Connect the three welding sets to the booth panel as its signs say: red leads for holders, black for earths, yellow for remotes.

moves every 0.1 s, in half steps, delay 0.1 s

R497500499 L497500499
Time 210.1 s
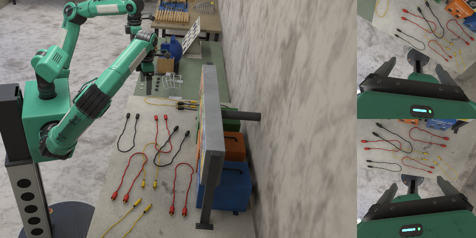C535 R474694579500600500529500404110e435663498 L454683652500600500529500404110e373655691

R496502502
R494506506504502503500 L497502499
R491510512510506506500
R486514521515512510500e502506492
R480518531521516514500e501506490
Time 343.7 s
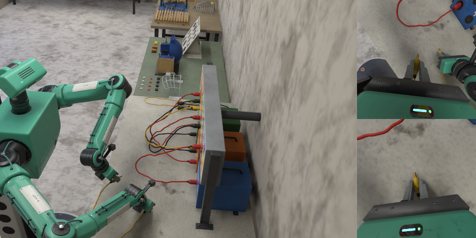C535 R482823521526587542585500447015e415752425 L445789531539586532569496428014e441707598

R500484500 L504482503500504500500
R500454500 L512460505500508500500
R496420502500502500500 L518436508500514500500
R493404499500506500500 L526420511501520502500
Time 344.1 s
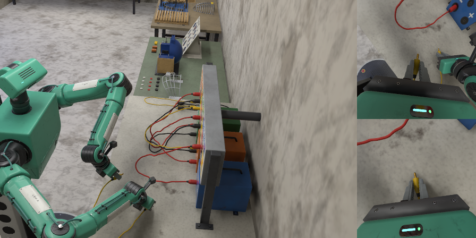C535 R482815520526587542584500446015e414749424 L448781532541586530564496424014e440703602

R488398495502514499500e487450484 L543416516501524502500e492460552
R486400491502520499500 L560424522500526500500e493466558
R484404488500526500500 L579442528500528500500e497482563
R484412483500530500500 L591460530501528502500e504500562
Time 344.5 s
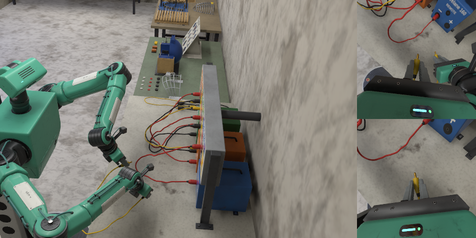C535 R480793518532587538576500435015e410738421 L460765536545587522549497413014e439697614

R488414482502532499500 L602480529501528502500e507514555
R491420484502532499500 L600498525500528500500e510524544
R499424485500532500500 L602514520502528499500e515532535
R507426487500532500500 L600526517502528499500e517538523
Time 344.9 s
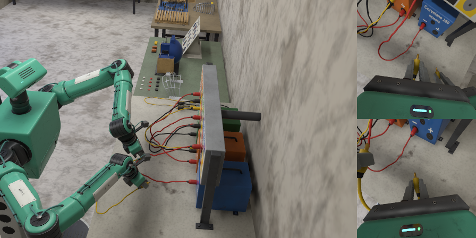C535 R479776514541586530559500419015e407730419 L482763540547587513530498405014e441701624

R515434490500530500500 L595546512502526499500e518546513
R521440493500530500500 L588562507502524499500e519552506
R528446494500528500500 L579572503502522499500e520556498
R533454494500526500500 L572578502500522500500e519558494
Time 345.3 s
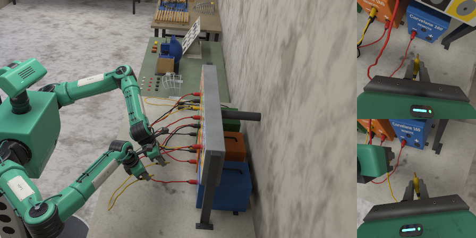C535 R482764512546586521541500409015e408724421 L500773542549587506514499401014e444708626

R537460496500524500500 L570584503500520500500
R542464498500524500500 L567584507499518498500
R543470500500522500500 L560574511501514497500
R539478501500520500500 L553560514499510498500
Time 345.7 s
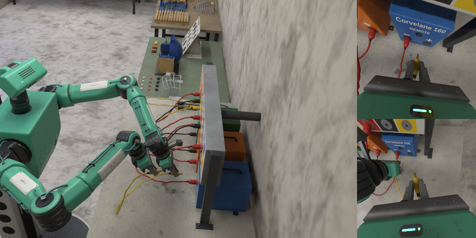C535 R491755511549586513524501403015e413719426 L515789543549587500501500400014e447721625

R535484502500516500500 L542540511499508498500e507532492
R528488501500514500500 L532522508e502516492
R519490501500510500500 L520508503500502500500
R512494501499506498500 L513502500
